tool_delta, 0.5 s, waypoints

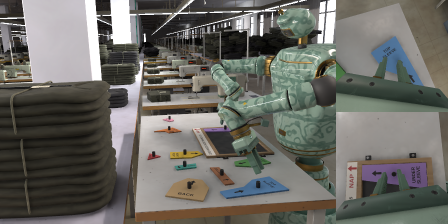R 291 441 1623, -12 88 47, 97 1 25, 28. L 292 433 985, 41 88 -24, -50 0 -86, 27. Base. Camera 491, -1 23 97, 100 3 0

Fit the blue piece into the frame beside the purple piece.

R511361472525475441500 L494519496501501500500 B500500500
